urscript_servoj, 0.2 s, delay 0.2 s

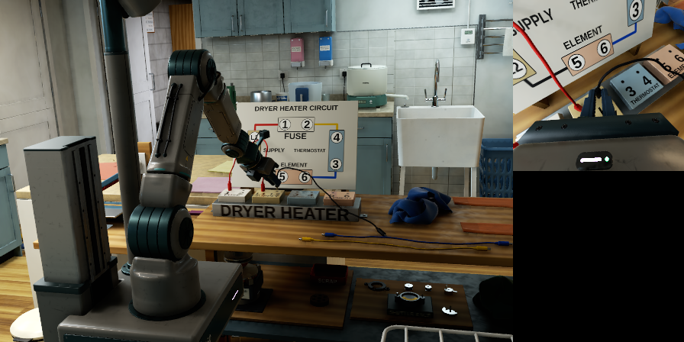R joints -86 30 1 106 -87 19 105, 171 629 101, 37 62 -69, 87 -50 1, 11. Torso joints 519. Base. Camera 518 -966 556, -24 94 -25, 97 23 -5
servoj([-1.5041, 0.5156, 0.0092, 1.8562, -1.5161, 0.3388, 1.8412])
rq_move(230)
set_torso([0.519])
set_base([0.000, 0.000, 0.0000])

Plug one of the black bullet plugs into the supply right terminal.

rq_move(255)
set_base([0.000, 0.000, -0.0002])
